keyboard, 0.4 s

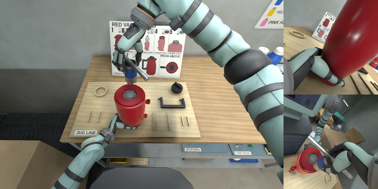R -35 256 308, 0 100 -1, -84 0 -55, 34, tips 12 15 104, 20 62 105, 4 62 105. L -45 528 271, 93 24 29, 30 0 -95, 81, tips 13 7 104, 18 -92 102, 4 -86 106. Base. Head 0 48. Camera 1418, 0 79 61, 100 0 0

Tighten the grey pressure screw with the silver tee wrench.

R> a5 f2 s24 q15 x15 thumb 2 0 0 L> x12
